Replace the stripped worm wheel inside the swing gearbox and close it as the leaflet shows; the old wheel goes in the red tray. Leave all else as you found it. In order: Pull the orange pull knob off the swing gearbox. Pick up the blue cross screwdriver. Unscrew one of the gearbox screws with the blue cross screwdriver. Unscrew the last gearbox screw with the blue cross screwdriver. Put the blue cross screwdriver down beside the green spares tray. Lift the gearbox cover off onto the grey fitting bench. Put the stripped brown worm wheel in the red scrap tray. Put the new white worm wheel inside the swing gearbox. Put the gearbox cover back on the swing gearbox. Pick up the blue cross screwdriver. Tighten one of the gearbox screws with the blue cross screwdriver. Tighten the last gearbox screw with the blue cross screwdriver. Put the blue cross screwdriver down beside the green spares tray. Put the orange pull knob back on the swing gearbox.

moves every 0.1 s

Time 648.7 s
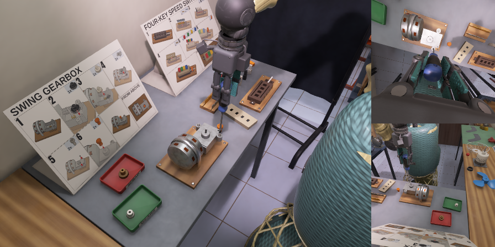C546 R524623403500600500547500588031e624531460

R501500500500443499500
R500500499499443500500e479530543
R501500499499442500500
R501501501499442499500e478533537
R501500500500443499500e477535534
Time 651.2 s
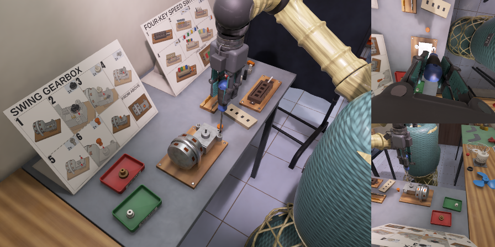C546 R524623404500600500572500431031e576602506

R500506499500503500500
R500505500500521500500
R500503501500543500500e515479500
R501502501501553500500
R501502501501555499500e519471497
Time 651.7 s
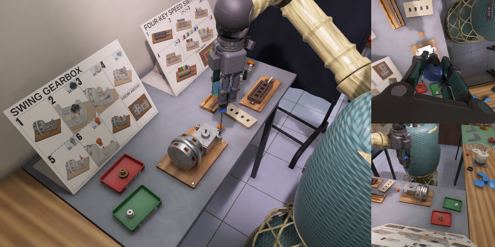C546 R524625404500600500526500403031e582594506

R502502500501555500500
R502502500501555500500e520470493
R502502499501555499500e518471492
R501502499501555499500e518470490
R501502499501556499500
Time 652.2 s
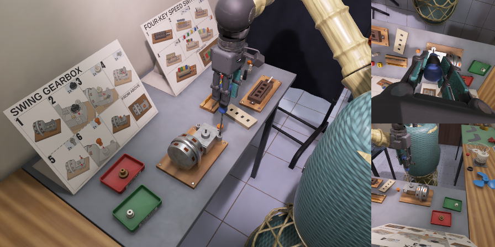C546 R525625404500600500428499430031e593577502

R502502499501555500500e520469486
R501502499501555500500
R501502499501555499500e518469482
R500502498501555499500
R500502498501556499500e518467475
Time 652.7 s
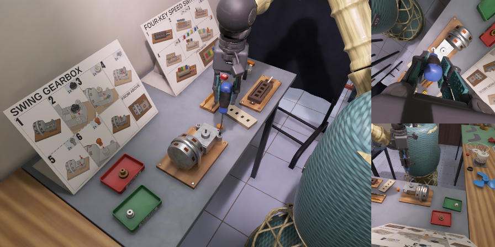C546 R525625403499600499404500529031e605560493

R500502498501558499500e518468473
R500502499501558499500
R500502499501558499500e519467467
R500502498501558499500
R500502499501558499500e517468460
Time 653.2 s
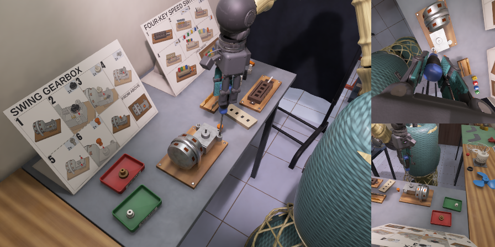C546 R525625403499600499484501599031e616542477

R500502499501557499500
R499502499501557499500e517471452
R499502499501558499500
R500502499501558499500e516474445
R500502500501558499500
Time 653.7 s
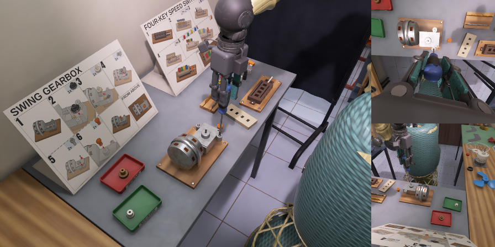C546 R524625403500600499581501559031e626527451

R500500500501549499500e511483450
R500496500502526499500e505493478
R500494500501501499500e498503512
R500496500500479499500e492511535
R500499500500467500500e490515541
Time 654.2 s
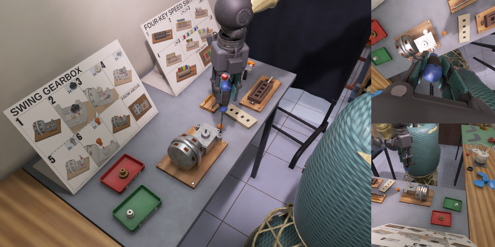C546 R524624403500600500595500531031e628525446

R500500499500461500500
R501500498499452500500e485521544
R501500499499445499500
R500500501499443499500e480530547
R500500499499444500500
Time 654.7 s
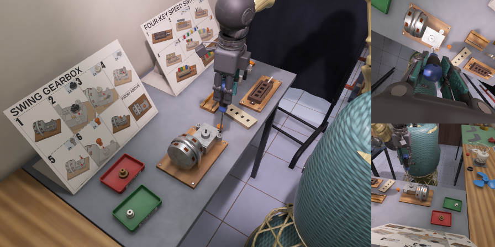C546 R525623403500600500531500595031e619537470

R500501499499450500500e481528536
R501500499500455500500
R501500500500454500500e487519521
R501500500500448499500
R501500501499444499500e481530526
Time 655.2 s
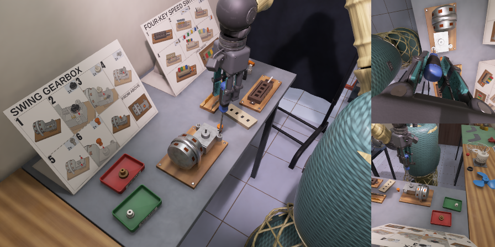C546 R525623403500600501440500580031e610550486

R500501501499443499500e479534527
R500500501499443500500
R500500500500444500500e479532521
R500500500500445500500
R499501501499445499500e479532516
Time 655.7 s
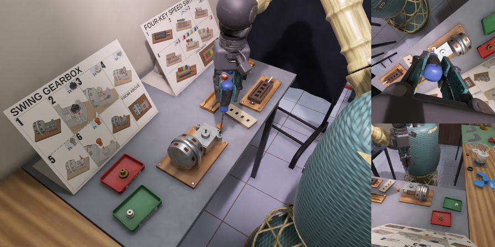C546 R525623404500600500401500484031e599568498

R499500500499445499500e478533515
R499500500500445500500
R499500500500445500500e479531510
R499500500500445499500
R498501500499445499500e479531506
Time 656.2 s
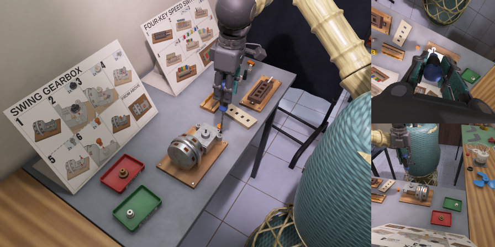C546 R525623404500600500466500406031e587585504

R499500499499445499500e478532505
R499500499500445500500
R499500499500445500500e479530501
R500500498500447500500
R499500499500466499500e486519499
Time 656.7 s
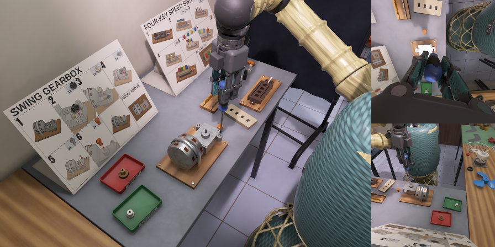C546 R524623404500600500564500423031e576602506

R500500499500488499500
hold
hold
R499500499e503495500
R498501499e506490500
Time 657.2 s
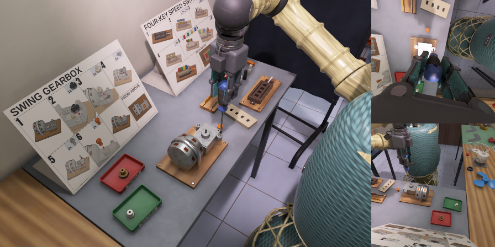C546 R524623404501600500572500431031e575603506

R499503499e508489501
R500505500500504501500e509489501
R500504501500524501500e514483501
R501502501500545500500e518475500
R501502500501553500500
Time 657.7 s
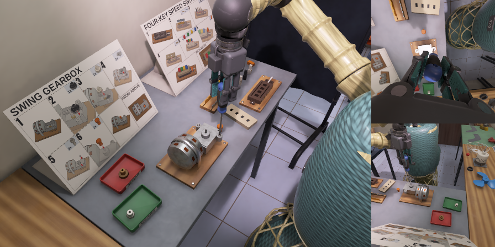C546 R524625404500600499543500410031e582594506

R501502500501555500500e520470495
R502501500501555500500
R502501500501555500500e520471493
R501502500501555500500
R501502499500555499500e519470489
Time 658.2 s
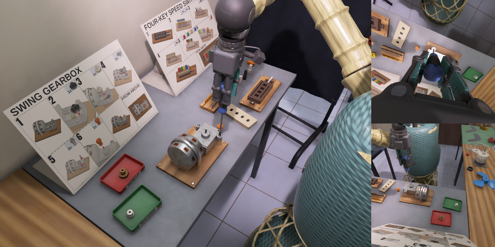C546 R524625404500600500443500418031e593577502

R501502499501555500500e519470487
R501502499501555500500
R501502499501556500500e519469482
R501502498501557500500
R500502498501558499500e519467476
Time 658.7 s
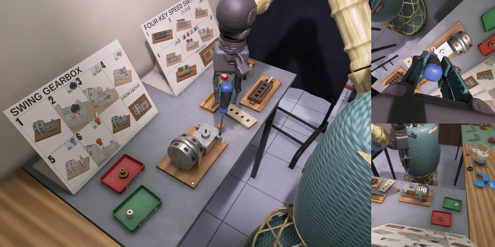C546 R525625404499600499401499511031e605560493

R500502498501558499500
R500502498501554499500e518469472
R500502498501548500500e511479479
R500502499501544499500e509483481
R499502499500548499500e512477474
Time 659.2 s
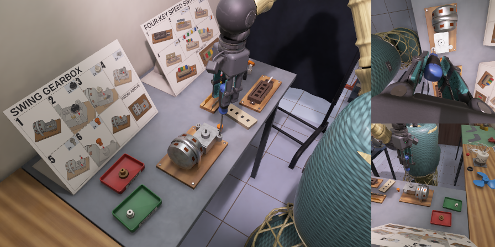C546 R525625403499600500455500589031e614546481

R500502499501554499500
R500502498501557499500e517469458
R499502498501558499500
R499502499501558500500e517473451
R499502499501557500500
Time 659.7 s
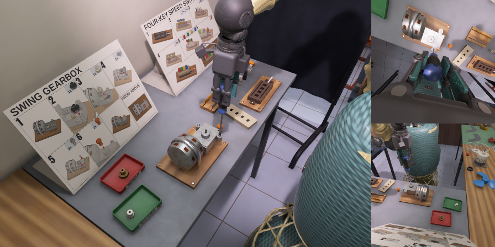C546 R524625403500600500558500582031e624530458

R499502500501557500500
R500501500501556500500e514479440
R500498500502538500500
R500494500
R500494500501483500500
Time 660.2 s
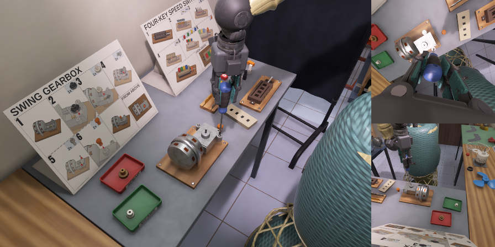C546 R524624403500600500598500518031e630522436

R500498499500456500500
R500500500500444499500
R500500500499442499500e482524558
R501500498499443499500
R501501499499443499500e480529550
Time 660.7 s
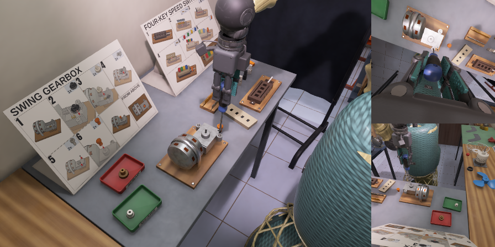C546 R524624403500600500539500592031e623532462

R501500499500442499500
R500500500500442500500e479532543
R501500500499442500500
R501501501499442499500e479533536
R500500500499443499500
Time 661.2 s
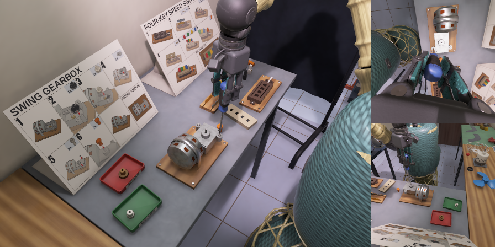C546 R525624403500600500434499575031e611549484

R500500500500443499500e478533528
R500500501500442499500
R500501501499442499500e478534523
R500500500499443500500
R499500501500445500500e479532518
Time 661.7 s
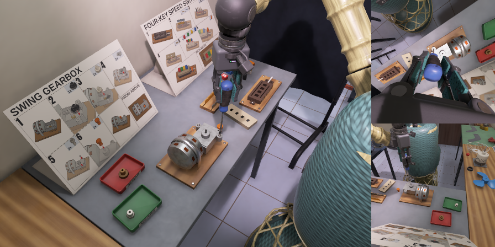C546 R525623404500600500403500475031e600567497

R499500500500445500500
R499501500500445499500e479532513
R499500500500445499500
R499500500500445499500e479531509
R499500499500445499500
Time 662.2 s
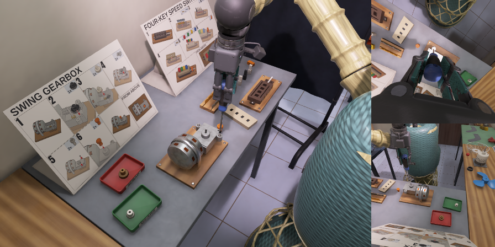C546 R524623404500600500474500403031e588584504

R498501499499445500500e479531506
R499500498499445499500e477533504
R499500499500445499500
R499500499500454500500e483525500
R500500499500475500500
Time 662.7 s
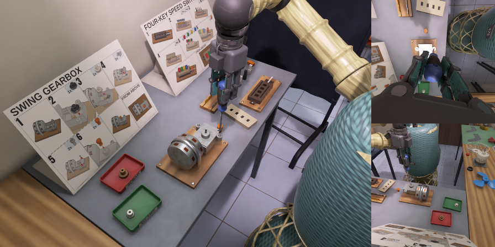C546 R524623404500600500567500426031e577600506

hold
hold
R500500499
R500502499
R500504499
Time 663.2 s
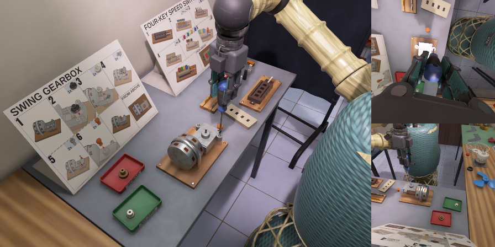C546 R524624404500600500572500430031e576602506

R500505499500504500500
R500504500500523500500
R501502501500543500500e516479501
R502502501500552500500
R501502500500553500500e518473497
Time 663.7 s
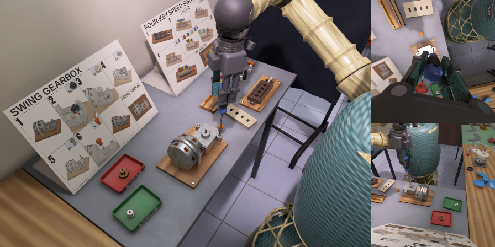C546 R524625404500600500525500403031e583593506

R501501500501553500500
R501501499501553500500e519471494
R502502499500553500500
R502502499500553500500e519472491
R501502499500553500500
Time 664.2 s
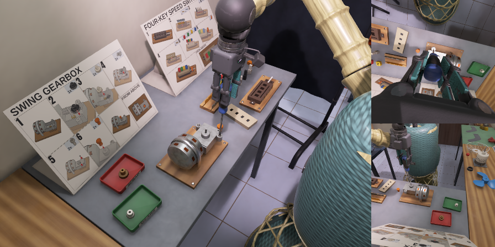C546 R525625404499600500431499428031e593577502

R501502499500553499500e517472488
R501502499500554499500
R501502498501553499500e518470483
R501502498501553499500
R500502498501554499500e517470479
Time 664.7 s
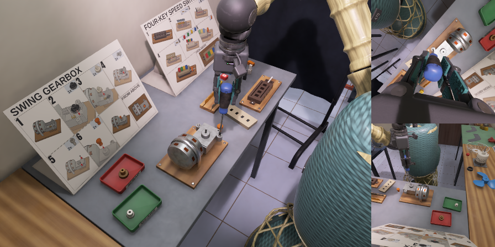C546 R525625403499600500402499521031e604561494

R500502498501554499500
R500502499501554499500e517469474
R500502499501554499500
R500502499500555499500e518470468
R500502498500556499500
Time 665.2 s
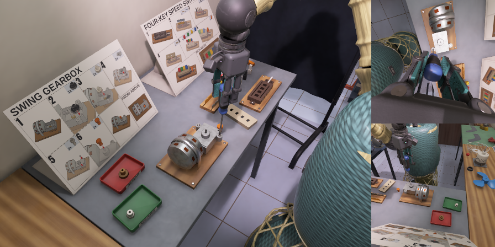C546 R525625403499600500466500594031e614545480

R500502498500555499500e517470461
R500502498500555499500e516472460
R500502499500553499500
R500502499500534499500e509485473
R500502499500514499500
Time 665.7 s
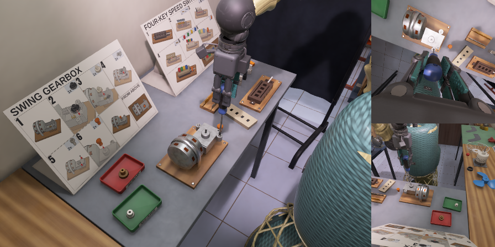C546 R524625402499600501549500587031e623532461

hold
hold
R500494499e498503506
R499486497500502499500e495508514
R494476487498494497500e485508510
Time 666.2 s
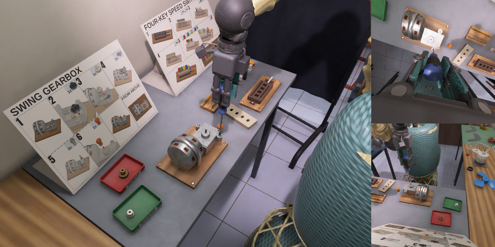C546 R524625402500600501551499586031e621534464

R487467473497483496500e474506502
R481480461497473494500e455510495
R475499456498466492500e440516488
R474507453499464491500e434520482
R476509451499464492500e438516471
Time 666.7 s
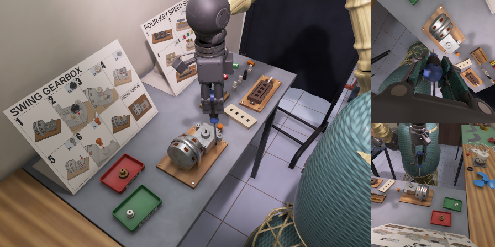C546 R514617382512599501503499600031e596540460

R477512452500464492500e442515463
R477516454501464492500e443520461
R477521456503466492500e445524460
R478523457504468494500e449525458
R480527460504470495500
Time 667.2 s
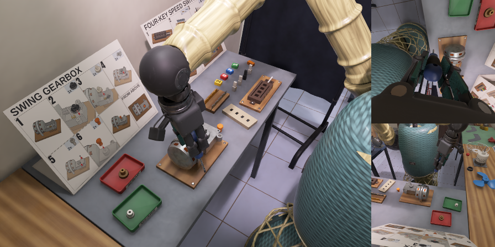C546 R501626357522596517441500581031e565551438

R482532466504473496500
R487533476502481497500
R494529487501489499500e482515486
R498521496e490509496
R500514500e495505500
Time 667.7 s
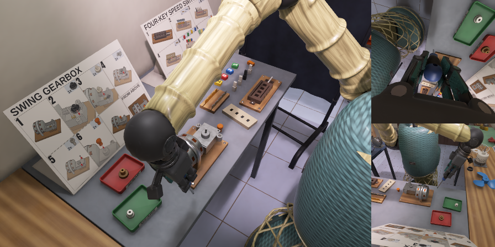C546 R495642346520594528419500559031e552561425

R500511500500500500500
R499511498500500500500
R494512490498500502500e489514501
R487513482496500504500e485518499
R483517478493500504500
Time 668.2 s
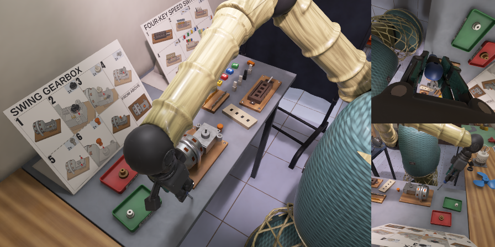C546 R492648342518595526419499559032e548566423

R484521477492500504500e487516498
R485525478491500506500e481527507
R486526480491501506500e481530511
R487528482492501505500e485524506
R488529484493500506500e489517502
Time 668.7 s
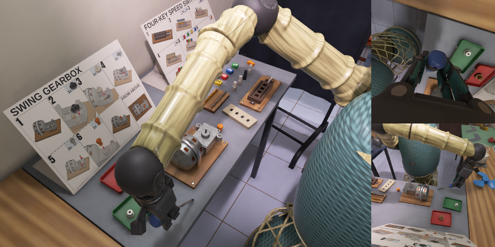C546 R484661331511598514420500559032e538578423

R490530486493500506500e492514504
R492530489492500506500e493514505
R495527492493500505500e494512507
R496523495495500504500e495510507
R497519496495500503500
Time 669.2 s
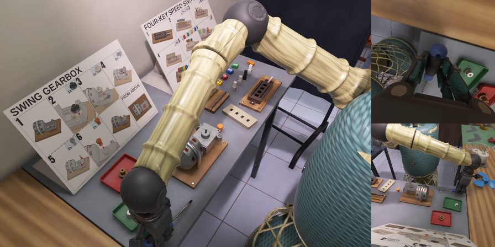C546 R480675325503600504419500559032e534585424

R498517497495500503500
R499510499
R500504500
hold
hold
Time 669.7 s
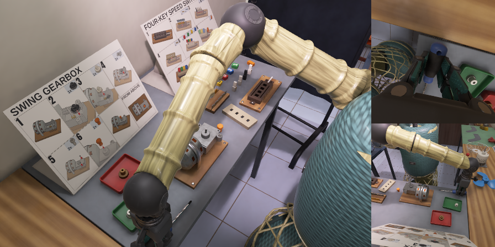C546 R479680324501600501419500559031e533587424

R500501500498500502513
hold
R500501500499500501500
R500500500
hold
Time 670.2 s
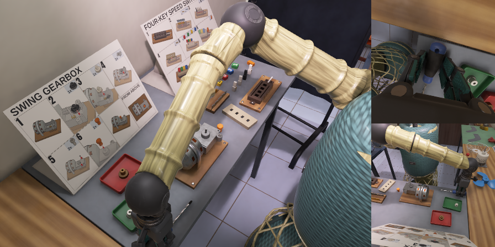C546 R479680324500600500419500559044e534587425

hold
R500491500
R500483500
R500479500e504494503
R501478502
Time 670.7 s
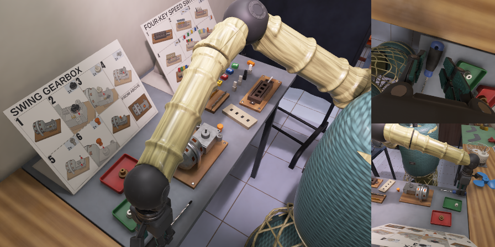C546 R479673324500600500419500559044e535585426

R505472512
R511466523500501500500e516482525
R517466535e520482536
R520471543e524482543
R523476547e527484546
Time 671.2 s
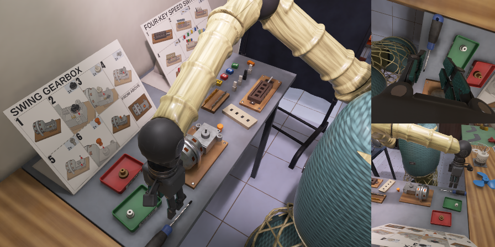C546 R487656342499600500420499560044e545575441

R524479549500501499500e529487546
R525482550e531490546
R525485551e532492546
R525487552501501499500e533494546
R525489552e535497545
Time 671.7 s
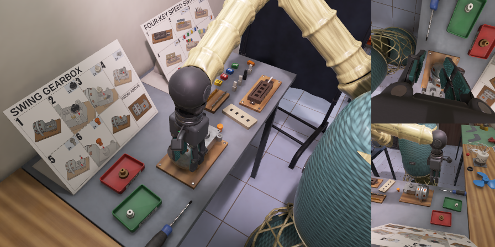C546 R501647370499600500421499561044e562570467

R525492552500501499500e537500544
R525495552500501499497e538502543
R525498553e539505542
R526502552501501499500e540508541
R526507552e540511539
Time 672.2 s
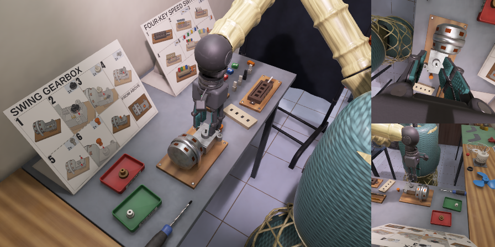C546 R515646398499600500422500562041e584572492

R525512551e539514538
R523520549e537518535
R521529545500501499500e533521532
R518539536e523524527
R514544527e513523520
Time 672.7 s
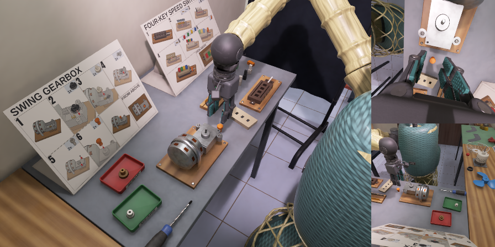C546 R526662422500600499422500563041e603582511

R508540515e503519512
R504531506e497513506
R501516501e496506501
R500505500e498502500
R500500500e500500500
hold
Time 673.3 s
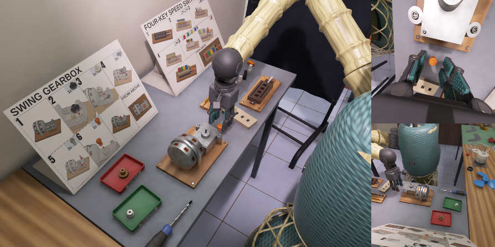C546 R527673425500600500422500563041e603589514

R500501500
R500506500
R501512499
R501514499
R501513500e496507502
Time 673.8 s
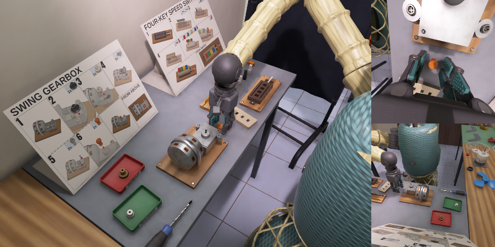C546 R527678425500600500422500563041e602590514

R501508500e498506502
Re499502500
hold
R500499500501500500460
hold
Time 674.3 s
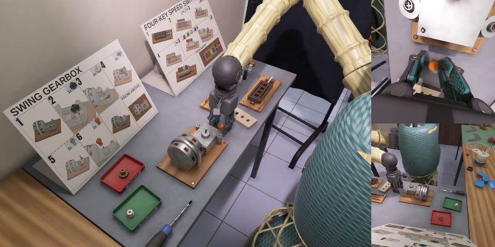C546 R528679425500600500422500563035e601591515

R500500500500500500500
hold
hold
hold
R499490499
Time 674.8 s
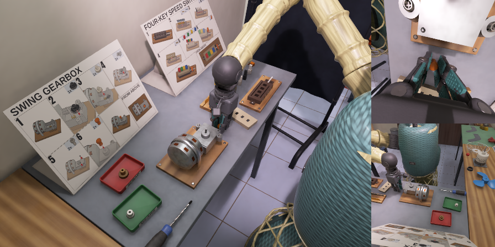C546 R528679425500600500422500563017e601591515

R499479499e506492498
R498467496e507488496
R495459493e504483492
R489455485e496478486
R484456476e486477480
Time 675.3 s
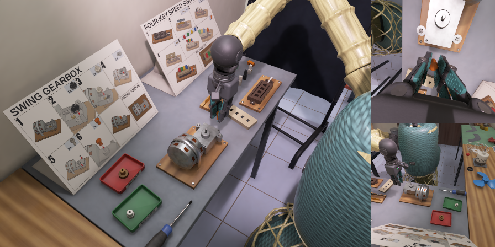C546 R524658420500600500422500563017e603583511

R479462468e476478474
R476471464e470481471
R477488465e468488473
R481503471e471495479
R489510484e482501489
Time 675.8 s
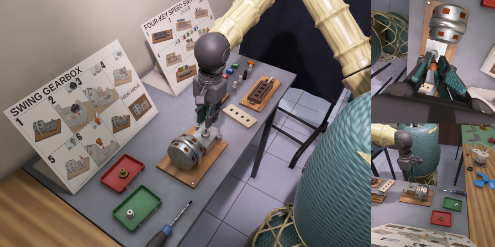C546 R513650403501600501422500563017e588574497

R496510495
hold
hold
R500500499
hold
